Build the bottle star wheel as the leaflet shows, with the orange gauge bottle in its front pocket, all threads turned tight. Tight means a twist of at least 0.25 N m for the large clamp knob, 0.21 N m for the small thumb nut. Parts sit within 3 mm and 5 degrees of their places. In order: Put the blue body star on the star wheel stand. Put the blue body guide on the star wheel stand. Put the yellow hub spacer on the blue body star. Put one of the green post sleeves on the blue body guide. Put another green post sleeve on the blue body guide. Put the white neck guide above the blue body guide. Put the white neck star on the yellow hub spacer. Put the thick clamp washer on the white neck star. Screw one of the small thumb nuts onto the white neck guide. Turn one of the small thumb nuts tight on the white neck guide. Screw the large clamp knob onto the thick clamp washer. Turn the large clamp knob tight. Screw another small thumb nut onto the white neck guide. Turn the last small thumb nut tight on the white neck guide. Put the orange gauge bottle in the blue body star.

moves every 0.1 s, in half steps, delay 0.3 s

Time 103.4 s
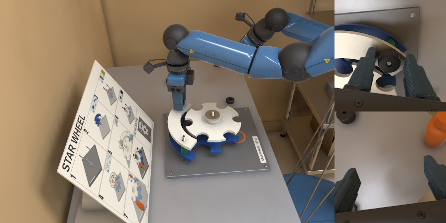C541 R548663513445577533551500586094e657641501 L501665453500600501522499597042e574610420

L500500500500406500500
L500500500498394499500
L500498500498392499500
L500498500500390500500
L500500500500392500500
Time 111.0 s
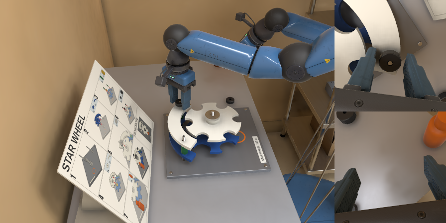C541 R548663513445577533551500586094e657641501 L501665453500600500424500565042e574610420

L500500500500392500500
L500500500500392500500
L500500500500390500500
L500498500500390500500
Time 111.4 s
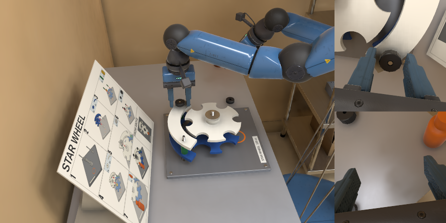C541 R548663513445577533551500586094e657641501 L501665453500600500403500477042e574611420

L502498501500392500500
L502500501500392500500
L501500498501392498500
L500498500501392498500
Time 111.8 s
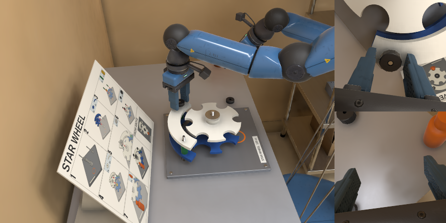C541 R548663513445577533551500586094e657641501 L501665453500600500444500417042e574610420

L500498500500392500500
L500500500500392500500
L500500500500390500500
L500498500500390500500
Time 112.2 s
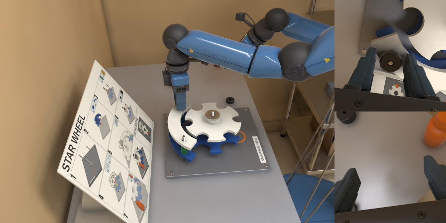C541 R548663513445577533551500586094e657641501 L501665453500600500524500403042e573610420

L502498501500392500500
L500500500500392500500
L500500500500392500500
L500500500500392500500
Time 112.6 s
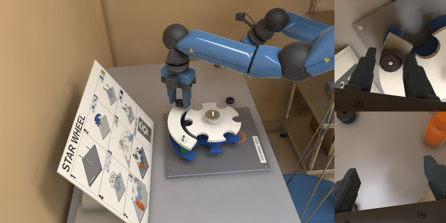C541 R548663513445577533551500586094e657641501 L501665453500600500588500453042e573610420

L500500500500392500460
L500498500500392500460
L501498498500398500460
L503500499500438500500
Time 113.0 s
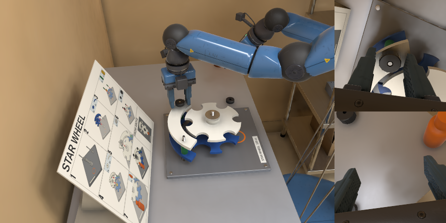C541 R548663513445577533551500586094e657641501 L501665453500600500594500534042e573610420

L502500501500480500500
L501500503500498500471
L499500502500500500500
hold
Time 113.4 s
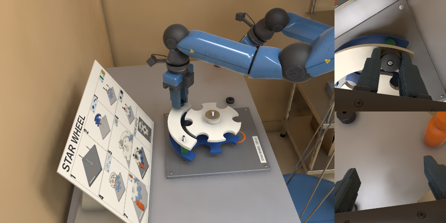C541 R548663513445577533551500586094e657641501 L501665453500600501559500581028e574610420

hold
L500500500500546500500
L500500500500594500500
L502500501500608500500
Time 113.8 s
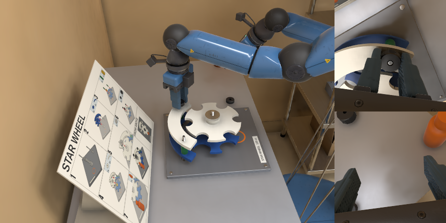C541 R548663513445577533551500586094e657641501 L501665453500600501559500581028e574610420

L501500503502608501500
L501500503502608501500
L501500503502608501500
L501500503499610502500
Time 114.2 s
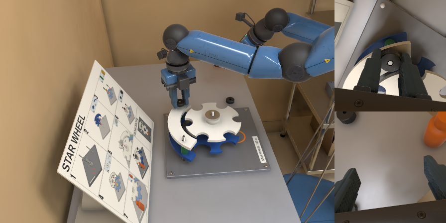C541 R548663513445577533551500586094e657641501 L501665453500600500596500527028e573610420

L501500503499610502500
L500500500500608500500
L500500500502608501500
L500500500502608501500
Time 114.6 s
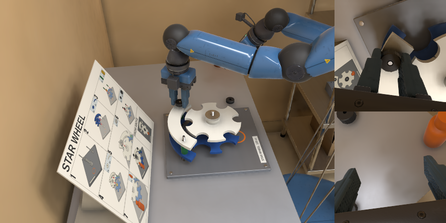C541 R548663513445577533551500586094e657641501 L501665453500600500584500446027e574610420

L499500502502608501500
L499500502502610501500
L499500502502610501500
L499500502502608501500
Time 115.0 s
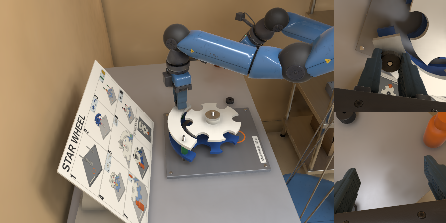C541 R548663513445577533551500586094e657641501 L501665453500600500517500401027e574610420

L499500502502608501500
L499500502502610501500
L499500502502608501500
L499500502502608501500
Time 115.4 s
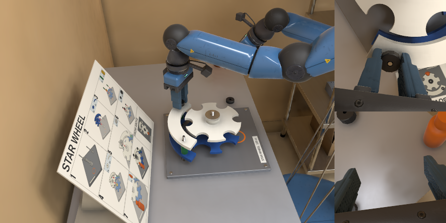C541 R548663513445577533551500586094e657641501 L501665452500600500438500421027e574610420

L501500503502610501500
L501500503502610501500
L501500503502608501500
L501500503502608501500
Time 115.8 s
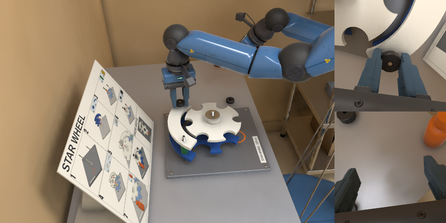C541 R548663513445577533551500586094e657641501 L501665452500600500400500493027e574610420

L501500503500608500500
L501500503500608500500
L501500503502610501515
L501500503502610501500
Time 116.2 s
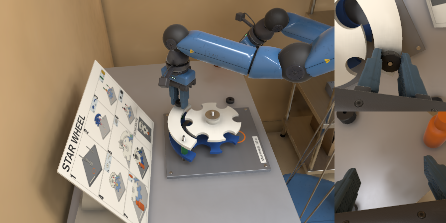C541 R548663513445577533551500586094e657641501 L501665452500600500428500570027e574610420

L502500501500600500500
L502500501500562500500
L502500501502522501500
hold
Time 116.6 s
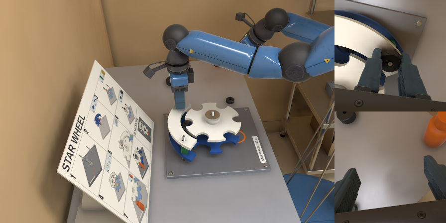C541 R548663513445577533551500586094e657641501 L501665453500600500512500599035e573610420

hold
hold
hold
hold
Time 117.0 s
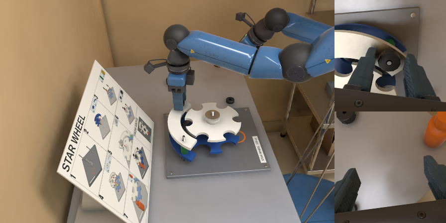C541 R548663513445577533551500586094e657641501 L501665453500600501522499598042e574611420

L500498500500456500500
L500498500501414498500
L500500500501402498500
L500500500498400499500
L500500500498400499500
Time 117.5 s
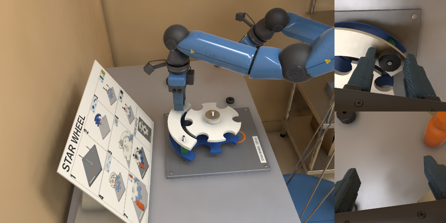C541 R548663513445577533551500586094e657641501 L501665453500600501508499600042e574611420

L500500500500400500500
L500500500501400498500
L502498501501400498500
L500498500500400500500
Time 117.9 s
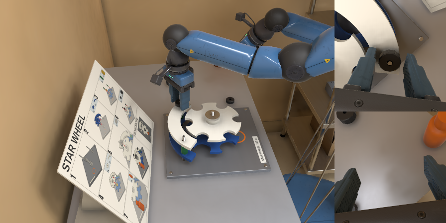C541 R548663513445577533551500586094e657641501 L501665453500600500436500577042e574610420

L500500500500400500500
L500500500500400500500
L500500500501400498500
L502500501501400498500
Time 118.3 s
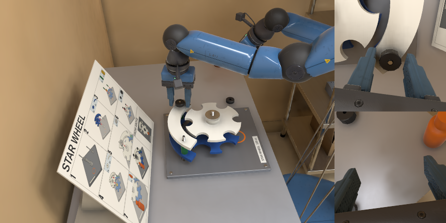C541 R548663513445577533551500586094e657641501 L501665453500600501401500511042e574610420

L500498500500398500500
L500500500500400500500
L500500500501400498500
L501500498501400498500
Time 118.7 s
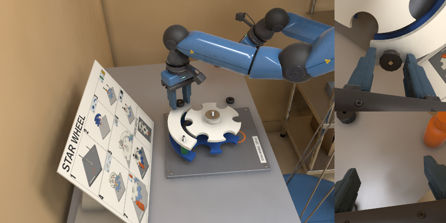C541 R548663513445577533551500586094e657641501 L501665453500600501421501438042e574611420

L501498498500400500500
L500498500500400500500
L500500500501400498460
L500500500501400498460
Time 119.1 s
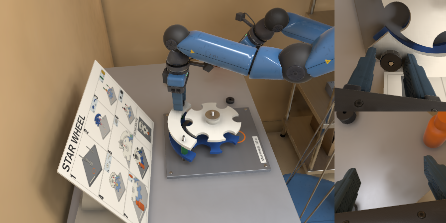C541 R548663513445577533551500586094e657641501 L501665453500600501487501401042e574611420

L500500500500406500460
L502498501500442500500
L502498501500482500462
L500498500500498500500
